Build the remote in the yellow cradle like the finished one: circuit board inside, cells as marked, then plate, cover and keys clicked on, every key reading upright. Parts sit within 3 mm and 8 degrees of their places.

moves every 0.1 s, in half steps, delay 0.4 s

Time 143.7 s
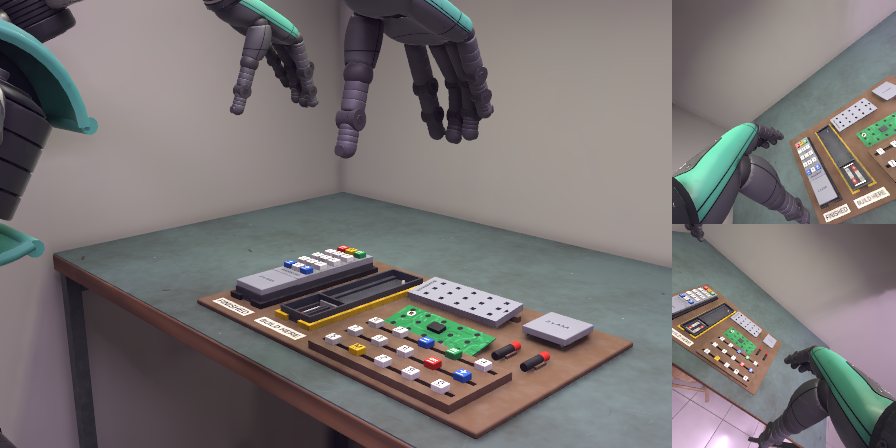C515 R511519401500600500572500569096t515488623i521606624m504606625r487607622l472604602e441488321 L479522491500600499428499430096t515512623i521394624m504394625r487393622l472396602e393493522

hold
Rm500498500
Ri498500500m500481499r500489501l500498501
Ri496500500m500456485r500458494l502476507
Ri495500500m502444462r502436467l506446496
Rm502457456r503448447l507438468
Ri498500500m502481467r502476454l504461454
Rr501496475l502487462
Rm500499493r500500493l500501484
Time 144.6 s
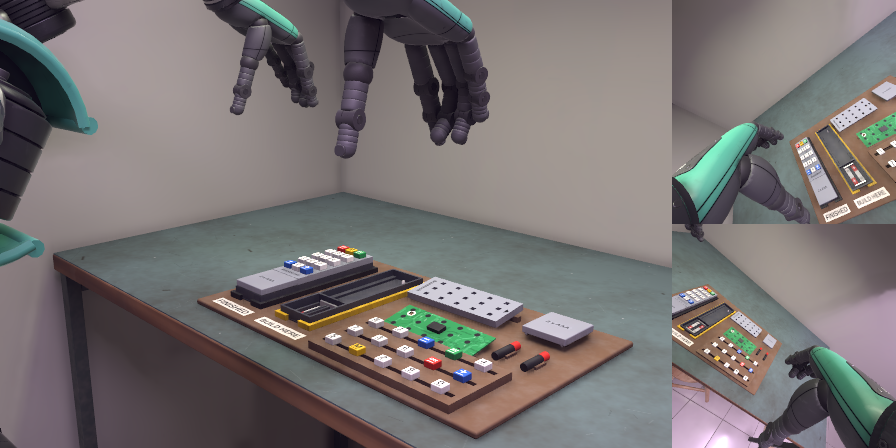C515 R511519401500600500572500569081t515488623i518606624m504563611r488565615l474579609e440488321 L479522491500600499428499430096t515512623i521394624m504394625r487393622l472396602e393493522

Rm500500496l501500495
Rr500500498
R504500502500496500500l500500498
R510502503501492502500
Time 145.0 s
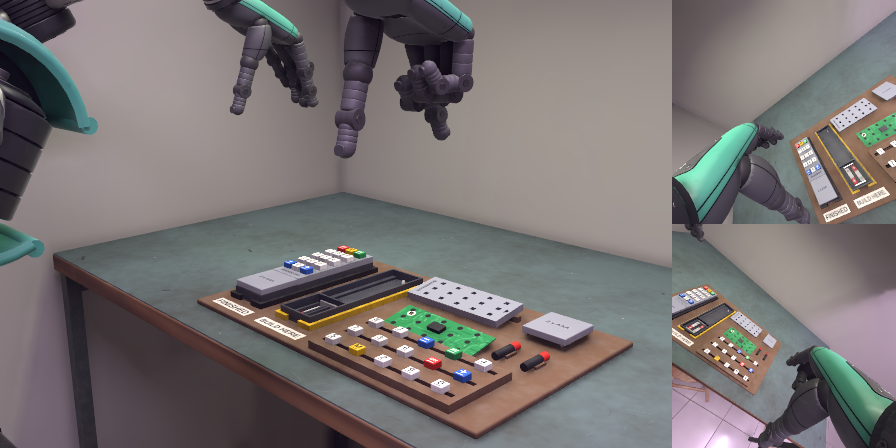C515 R511519401500600500572500569072t515488623i516605624m506544577r490540568l478539562e440488321 L479522491500600499428499430096t515512623i521394624m504394625r487393622l472396602e393493522

R518504504504488502500l500500499e532522498
R526508507504482502500e544532498
R533512512504476502500e557536501
R536520517502472503500e566540506
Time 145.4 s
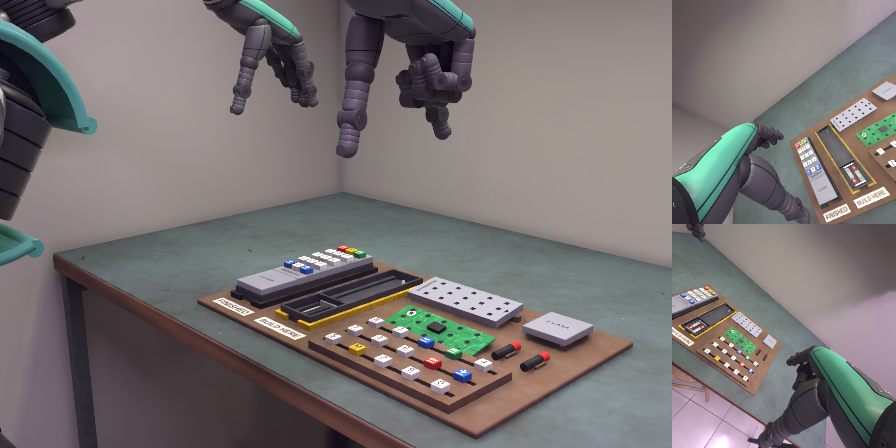C515 R512519402500600500570500571072t515488623i516605624m506544575r490540566l478539560e442489321 L479522491500600499429499430096t515512623i521394624m504394625r487393622l472396602e393493522

R541524523504468502500e576548512
R545532531504462502500e582554520
R545540541504458502500e586552531
R542550553504454502500e590558543
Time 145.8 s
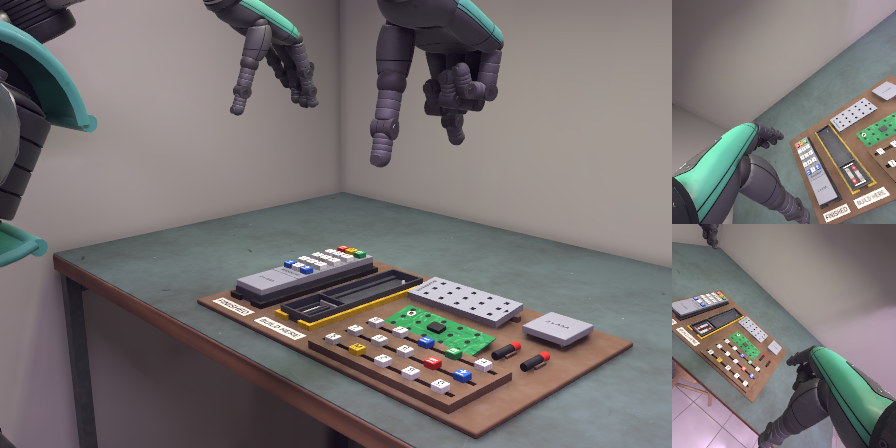C515 R518522404498600503558499582072t515488623i516605624m506544575r490540566l478539560e453496321 L479522491500600499428499430096t515512623i521394624m504394625r487393622l472396602e393493522

R540556563504452502500e588554553
R533558574503450500500e586550564
R526562581502448499500
R517562589500446497500
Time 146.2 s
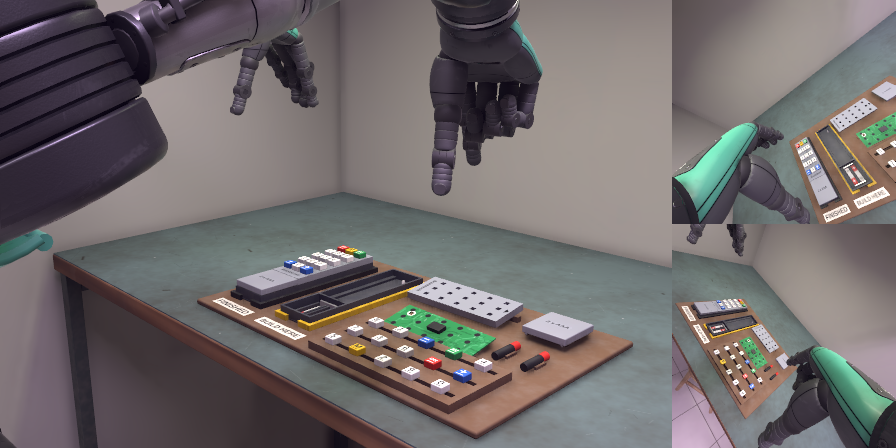C515 R527530412494600505531497595072t515488623i516605624m506544575r490540566l478539560e471507327 L479522491500600499428499430096t515512623i521394624m504394625r487393622l472396602e393493522

R508562593499446496500e565540589
R498558594501448494500e555528589
R491550591502450493500e544522588
R486548585501454494500e537518585
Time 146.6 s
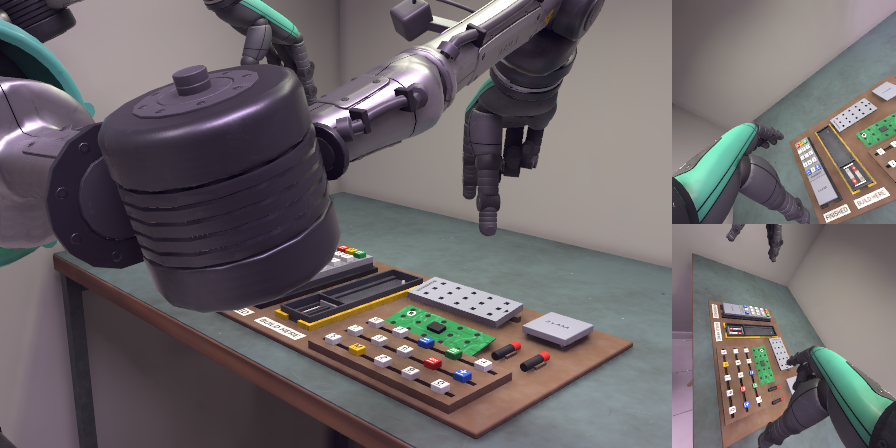C515 R533543429493600503494496600072t515488623i516605624m506544575r490540566l478539560e489518342 L479522491500600499429499430096t515512623i521394624m504394625r487393622l472396602e393493522

R482538578499458493500
R481534566499464493500
R482526555501470494500
R485520542499476496500e509502547
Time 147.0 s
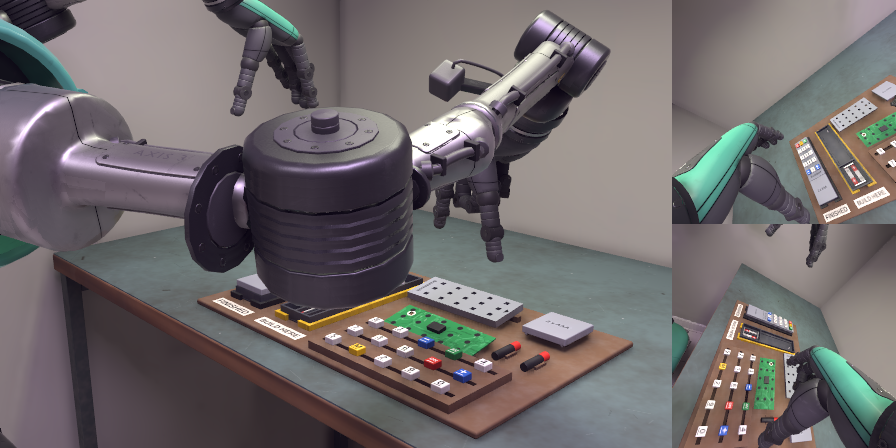C515 R532554447495600501459497591072t515488623i516605624m506544575r490540566l478539560e499523361 L479522491500600499429500430096t515512623i521394624m504394625r487393622l472396602e393492522

R488512530500482497500e506498533 L499498498
R492506516502490499500e504498518
R497502505
hold
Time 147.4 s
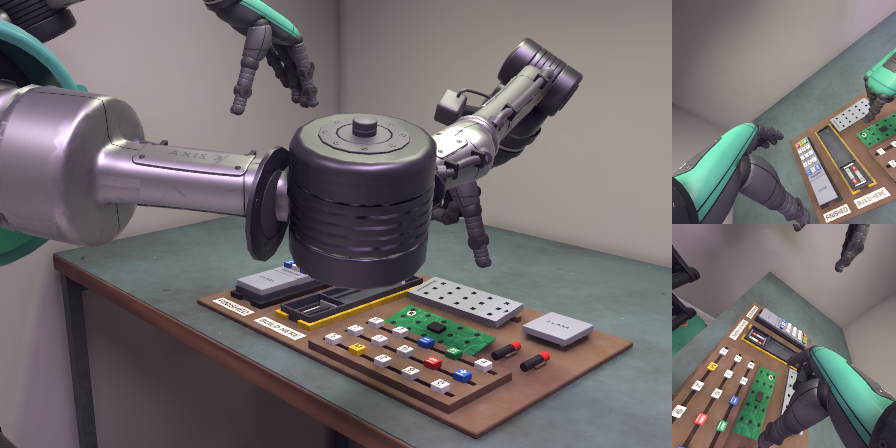C515 R529561459499600500439500579072t515488623i516605624m506544575r490540566l478539560e502525374 L479522491500600499429499430096t515512623i521394624m504394625r487393622l472396602e393493522

R500498500
hold
R500502500t500503501i500498501 L498500504
R498518501503500495500t500508501i499492501 L500500523
R498540504507500489500t500511501i499489501 L502500547
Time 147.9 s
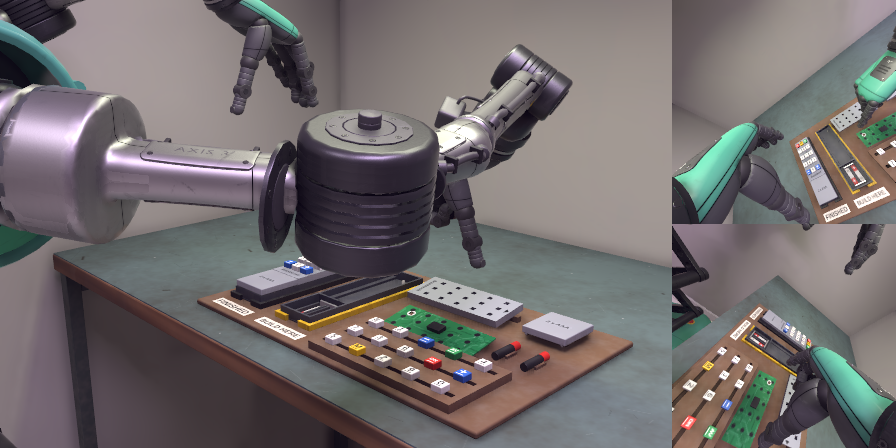C515 R528561462500600500436500576072t515488623i516605624m506544575r490540566l478539560e503525376 L479522491500600499428499430096t515512623i521394624m504394625r487393622l472396602e393493522

R497570500513500484500t500511501i500488501 L504498576
R496588498518500481500t500510498i500487492 L504498596
R498584497516500482500t500511492i500487487 L506500607
R499562498511500489500t500512485i501488483 L506500610e469508519
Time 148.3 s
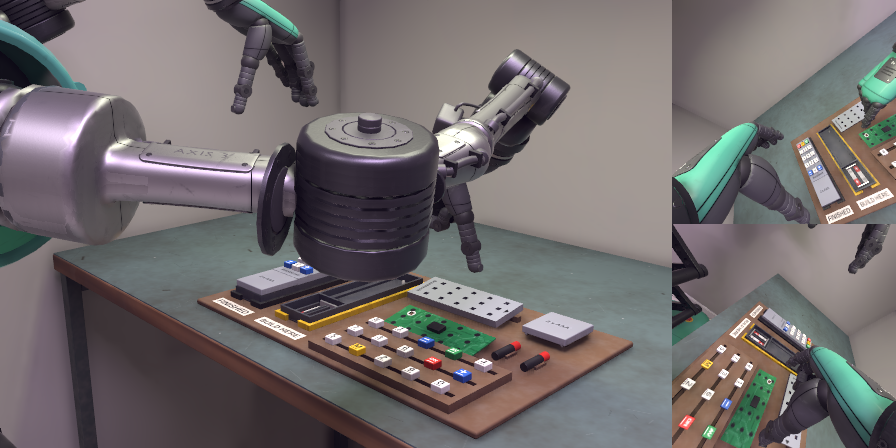C515 R528565462503600502436500576061t515495624i515598625m506544575r490540566l478539560e502526375 L479522495500600499429499430096t515512623i521394624m504394625r487393622l472396602e392494524

R499532498505500493500t500510484i501490489 L504498612
R499510498t501509489i502490495 L504498612
Rt501512495i501492499 L504500609
Rt501510497i501494497m500500498r500501499l501500499 L504498609
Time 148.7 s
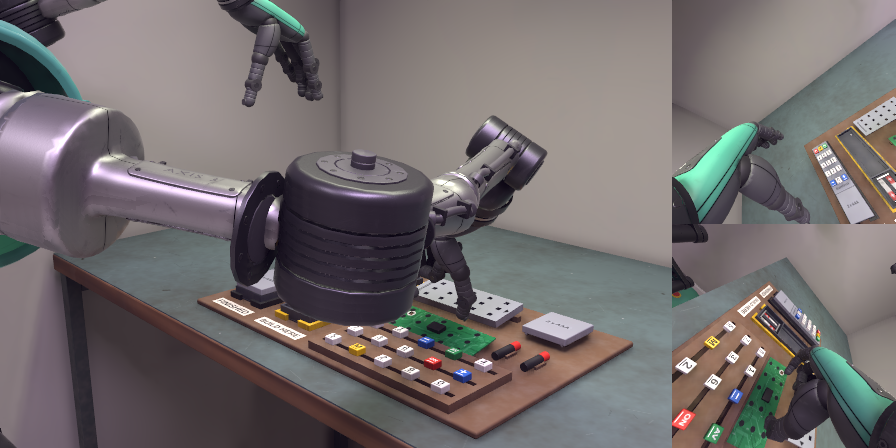C515 R528581462515598512435500576037t515510618i515580613m506544575r490540566l478539560e500531367 L481522516500600499428499430096t515512623i521394624m504394625r487393622l472396602e386497529

Rt500501499i500498499m500500499r500501500l501500500 L504498609
Rt500500499i500499500 L503500604
Rt500499500m500500501r500500501 L504498586
Rt501502501i500500501 L504498563
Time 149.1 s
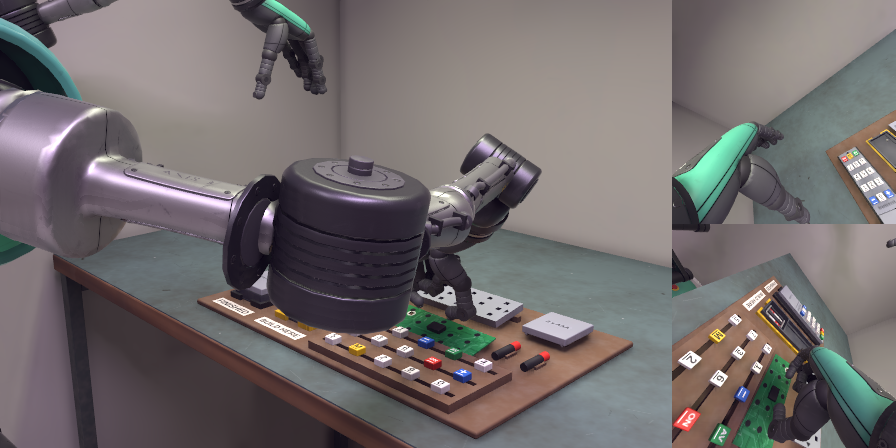C515 R528583462516598513436500576019t517523607i517570607m506544574r490540566l479539560e500531367 L482522539500600499428499430096t515512623i521394624m504394625r487393622l472396602e383499531

Rt501507499i501493498m501500500r500500499l500500499 L503498533
Rt501518494i503483492m500500497r500500497l500500498
Rt500501500i500501500m500499500r500499500l499500500
Rm500500501r500500501l500500501
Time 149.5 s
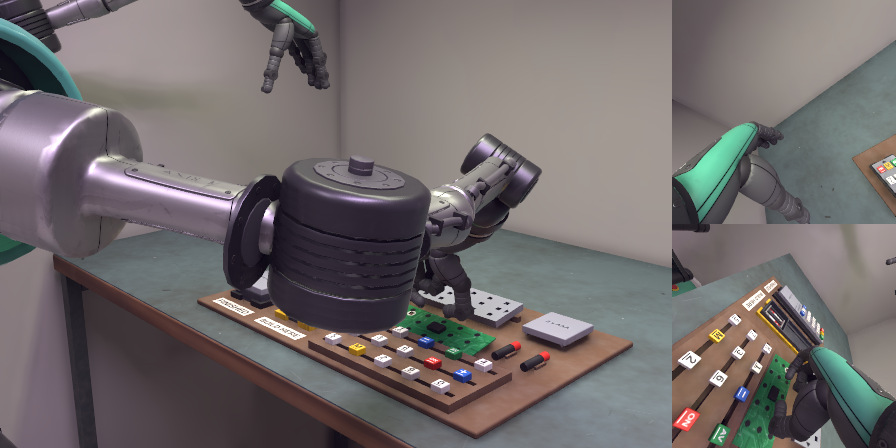C515 R528583462516598513436500576018t517523606i517569607m506544574r490540566l479539560e500531367 L483522558500600498428499430096t515512623i521394624m504394625r487393622l472396602e386500530

Rt500490503m500500502
hold
R500502500
R500506500
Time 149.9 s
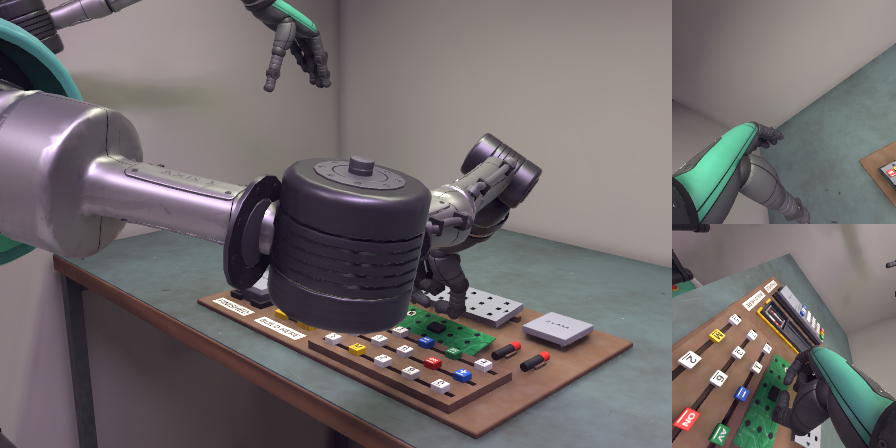C515 R528583462516598513436500576009t517529605i518565606m506543573r490540566l478539559e500531367 L483522559500600499428499430096t515512623i521394624m504394625r487393622l472396602e386500530

R499510498
R500512497
R500512497
R502510499
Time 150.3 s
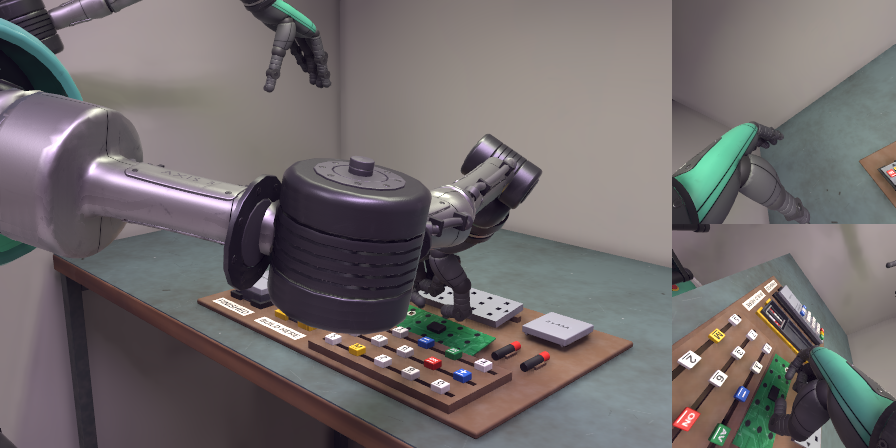C515 R528583462516598513436500576017t517525606i517569607m506544574r490540566l479539560e500532367 L483522559500600499428499430096t515512623i521394624m504394625r487393622l472396602e386500530

R502510499
R500512500
R499512498
R499512498
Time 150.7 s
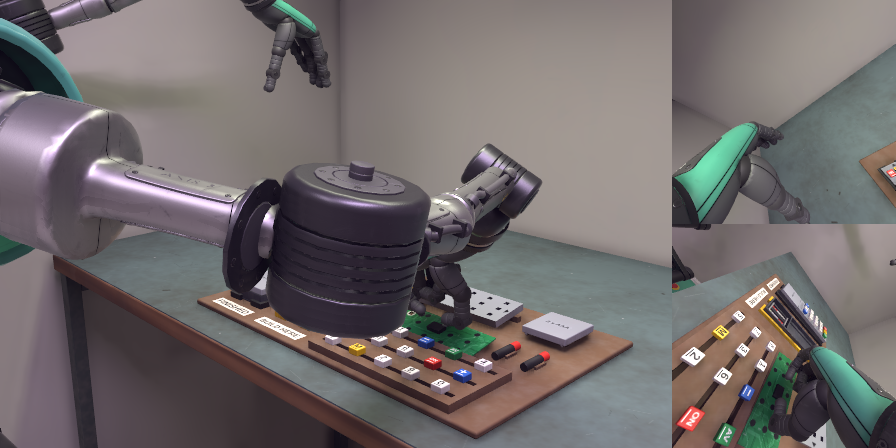C515 R528586462516598513436500576017t517525606i517569607m506544574r490540566l479539560e499532367 L483522559500600499428499430096t515512623i521394624m504394625r487393622l472396602e386500530

R500510500502500499500
R500510500
R499498498500500500500
Ri499501501
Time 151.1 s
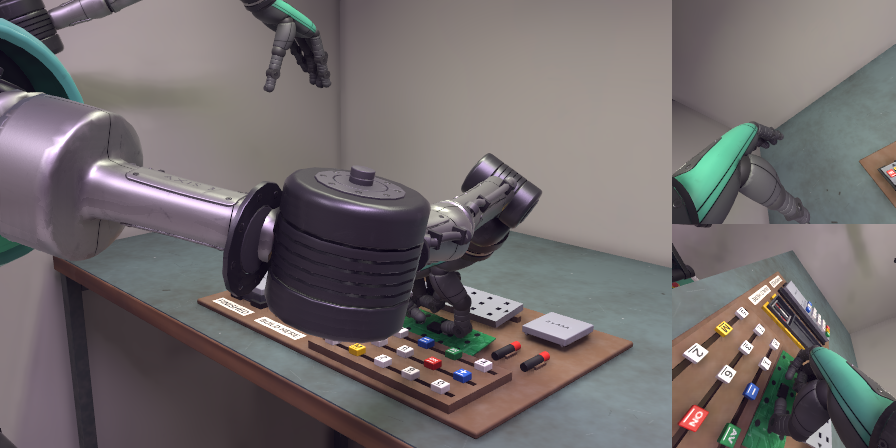C515 R528589462516598513436500576017t517525606i517569607m506544574r490540566l479539560e499533367 L483522559500600499428499430096t515512623i521394624m504394625r487393622l472396602e386500530

hold
hold
hold
Ri500500501
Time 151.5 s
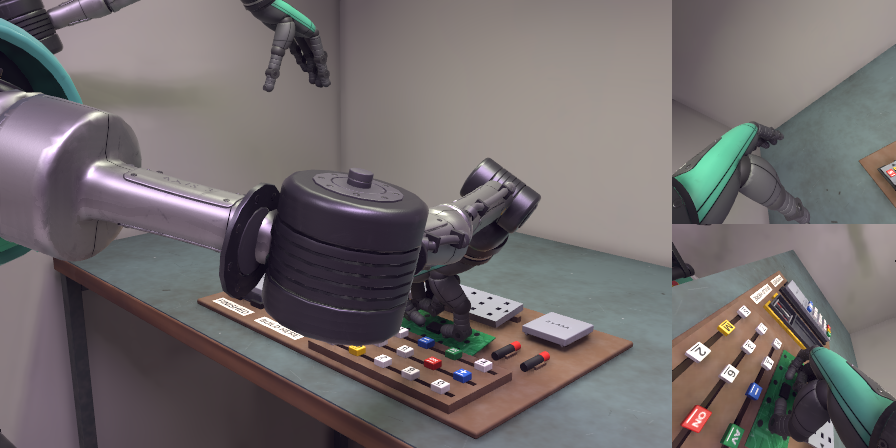C515 R528589462516598513435500576017t517524606i517569607m506544574r490540566l479539560e499533367 L483522559500600499428499430096t515512623i521394624m504394625r487393622l472396602e386500530

R501500502
Rt500504500i500496500
Rt500505500i500495500
hold
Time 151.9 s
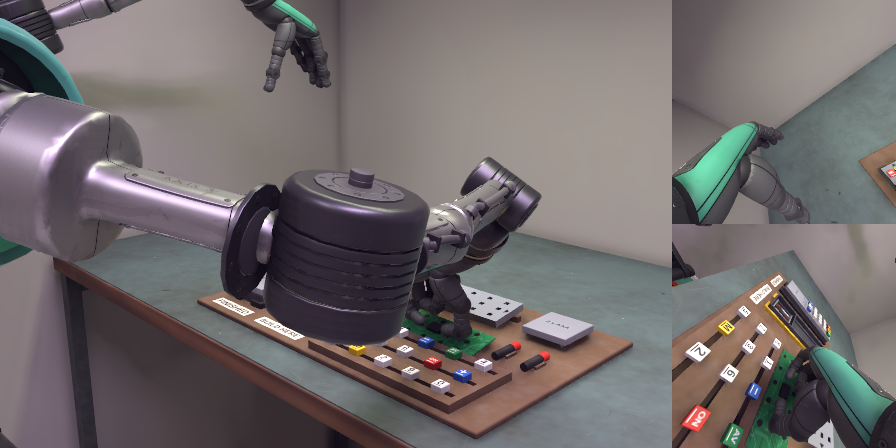C515 R528589462516598513435500576017t517524606i517569608m506544574r490540566l479539560e499533367 L483522559500600499428499430096t515512623i521394624m504394625r487393622l472396602e386500530

Ri500495500
Rt500502500i500495500
Rt500497500i501495500
Ri501495500
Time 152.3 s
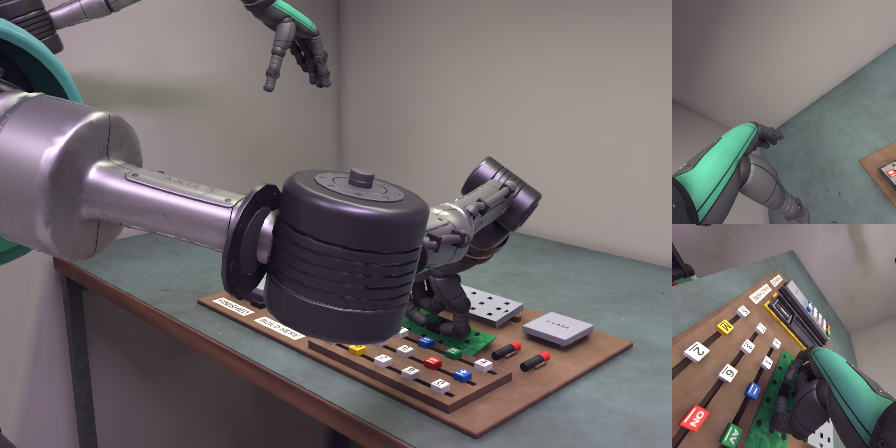C515 R528589462516598513435500576011t517528606i518565608m506544574r490540566l479539560e499533367 L483522559500600499428499430096t515512623i521394624m504394625r487393622l472396602e386500530

Rt500501499i500499499
Rt500504499i500499499m500500497r500500497l500500497
Rl501500497
R500492500i500497499m500500497r500500497
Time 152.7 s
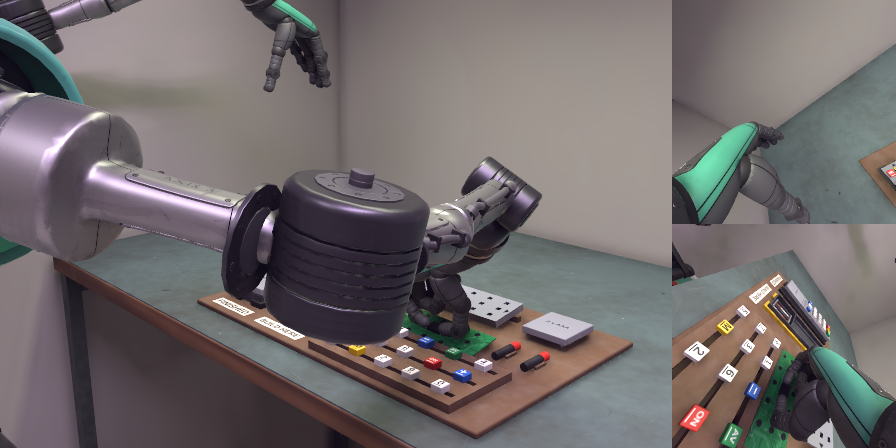C515 R528589462516598513435500576010t517527606i518560608m506543574r490540566l479539560e499533367 L483522559500600499428499430096t515512623i521394624m504394625r487393622l472396602e386500530

R500472500m500500497r500500497l501501498
R498454501500504500500m500500497r500500497l500500498
R493450508498514501500m500500497l500500498
R489458519497528502500
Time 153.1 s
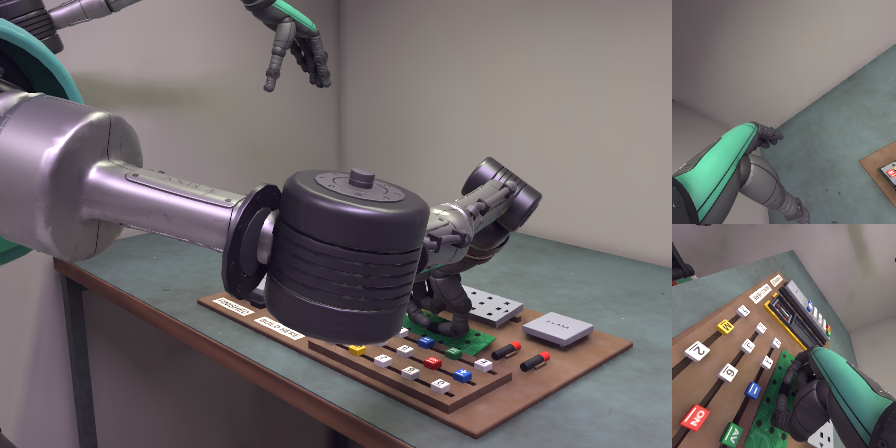C515 R528588462516598513435500576007t517530606i518561608m506544571r490540563l479539557e499533367 L483522559500600499428499430096t515512623i521394624m504394625r487393622l472396602e386500530

R480472536497544505500m500501498r500501498l500501499
R473486550498556507500
R471494554498560507500
R473496552498562507500
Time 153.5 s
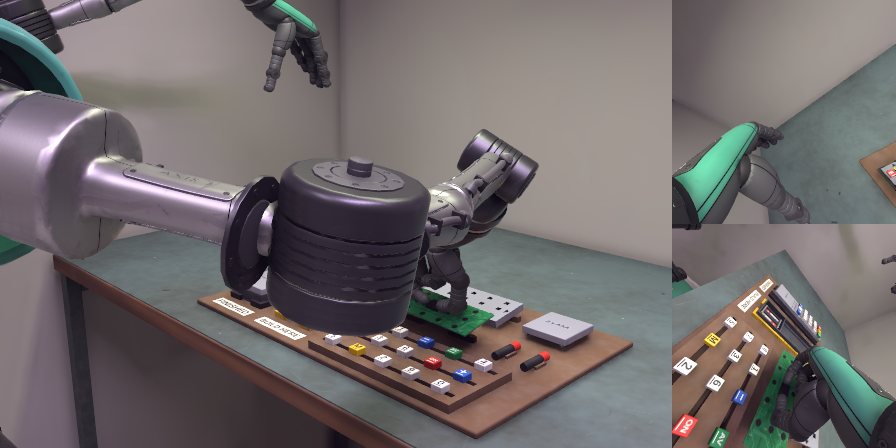C515 R527579463516598511443500582007t518530606i518561608m506544568r490540561l479539555e499531366 L483522559500600499428499430096t515512623i521394624m504394625r487393622l472396602e386500530

R473498550499562508500
R474498548500562510500e508496532
R476500547502562509500
R476498547502562509500
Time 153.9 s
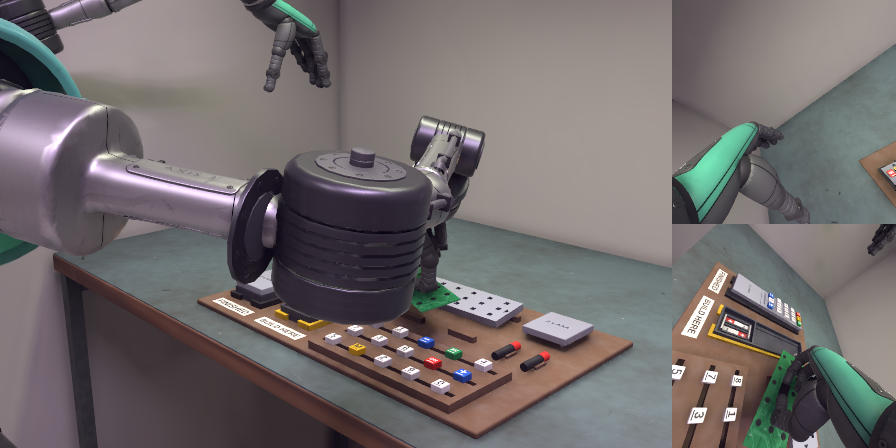C515 R522578474514599502481501598008t518530606i518561608m506545567r490541559l479540554e500530369 L483522559500600499428499430096t515512623i521394624m504394625r487393622l472396602e386500530

R473500547502562509500
R474500548503562508500
R473510550505560506500
R476520544505558506500
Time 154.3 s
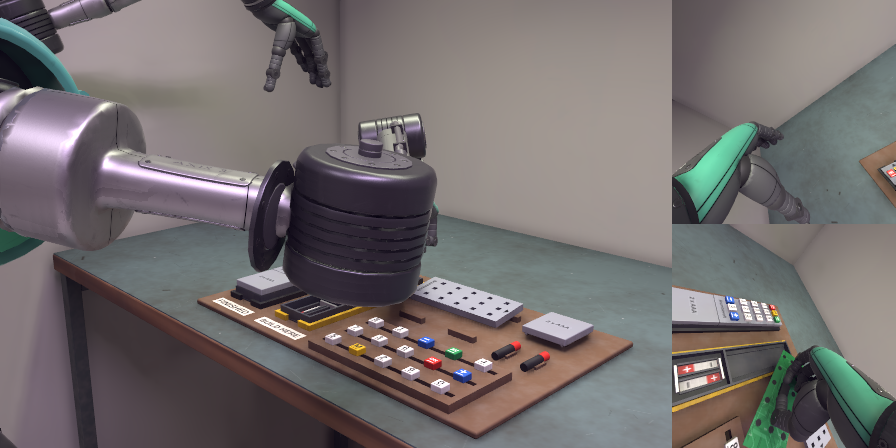C515 R517578483508600498525500597008t518530606i518561608m506545567r490541559l479540554e502530376 L483522559500600499428499430096t515512623i521394624m504394625r487393622l472396602e386500530

R482532529504548505500
R493534513502534503500e495514529
R497522502501518502500
hold
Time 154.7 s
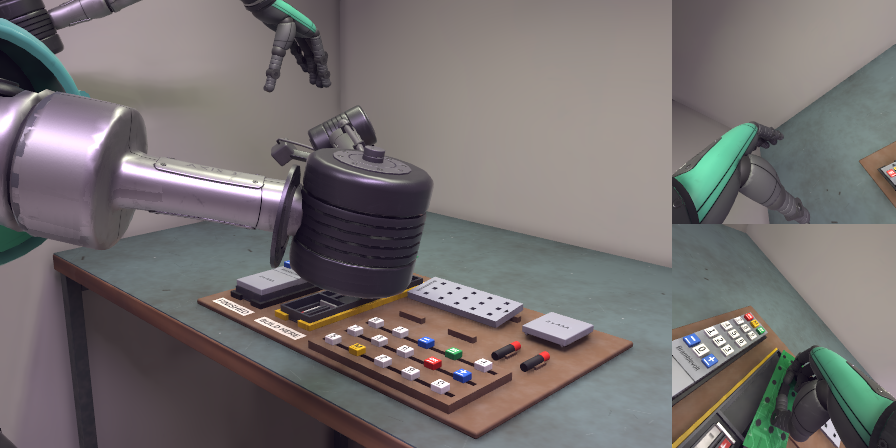C515 R512580493502600499563500578008t518530606i518561608m506545567r490541559l479540554e502534389 L483522559500600499428499430096t515512623i521394624m504394625r487393622l472396602e386500530

hold
hold
R500502500501498502500
R503504500507500505500
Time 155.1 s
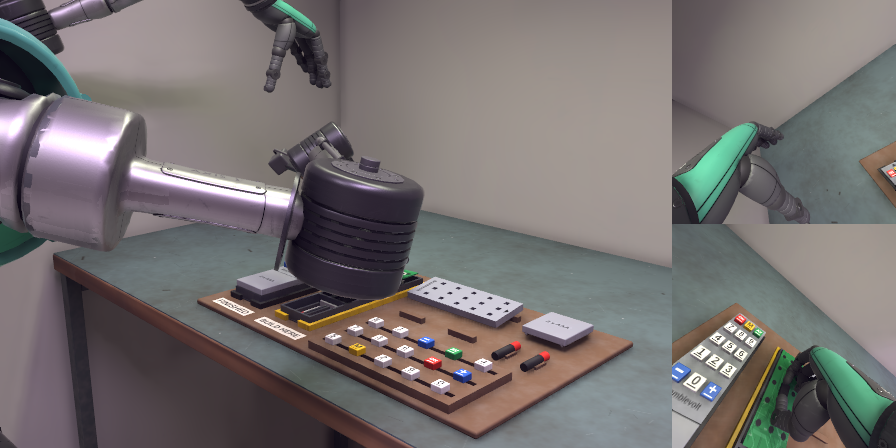C515 R511584495500600500574500567008t518530606i518561608m506545567r490541559l479540554e501536393 L484522559500600499428499430096t515512623i521394624m504394625r487393622l472396602e386500530

R503508500511500507500
R502510499
R500512500
R500510500
R498510501
